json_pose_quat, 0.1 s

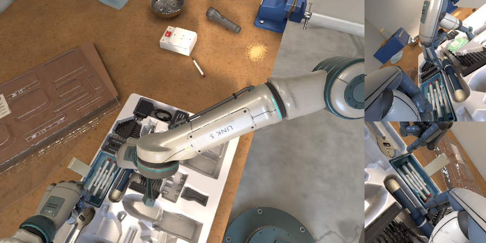R 640 78 105, -8 -20 -98, 95 29 -14, 93, tips 16 -9 122, 24 103 119, 6 104 123, -9 32 77, -18 31 69. L 702 222 121, 7 -16 -99, -35 92 -17, 0, tips 22 -45 80, 18 -50 119, 6 -36 86, -9 -32 78, -20 -32 71. Camera 440 162 738, 25 -36 -90, -84 -54 -2
{"right": {"position": [0.640, 0.078, 0.105], "rotation": [0.025, 0.587, 0.803, -0.104], "gripper": 0.093, "thumb": [0.016, -0.009, 0.122], "index": [0.024, 0.103, 0.119], "middle": [0.006, 0.104, 0.123], "ring": [-0.009, 0.032, 0.077], "little": [-0.018, 0.031, 0.069]}, "left": {"position": [0.702, 0.222, 0.121], "rotation": [0.019, -0.181, 0.980, -0.084], "gripper": 0.000, "thumb": [0.022, -0.045, 0.080], "index": [0.018, -0.050, 0.119], "middle": [0.006, -0.036, 0.086], "ring": [-0.009, -0.032, 0.078], "little": [-0.020, -0.032, 0.071]}}

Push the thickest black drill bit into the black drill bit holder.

{"right": {"position": [0.640, 0.078, 0.104], "gripper": 0.077, "thumb": [0.015, 0.002, 0.122], "index": [0.024, 0.093, 0.122], "middle": [0.007, 0.092, 0.123], "ring": [-0.009, 0.032, 0.078], "little": [-0.018, 0.032, 0.070]}, "left": {"thumb": [0.021, -0.045, 0.080], "index": [0.018, -0.050, 0.120], "middle": [0.006, -0.036, 0.087]}}
